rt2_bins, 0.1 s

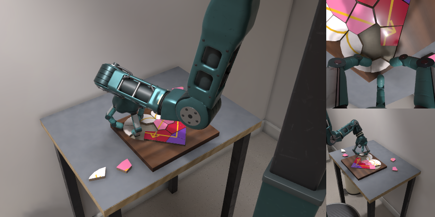R 398 -48 32, 0 -1 -100, 0 100 -1, 45, tips 0 -31 136, 27 16 136, -27 16 136. Base. Camera -137 568 731, 44 -66 -61, -83 -55 0

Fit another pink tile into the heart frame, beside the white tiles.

0 130 124 131 129 127 128 177 128 128 128 128 128 128 128 128 128 128 128 128
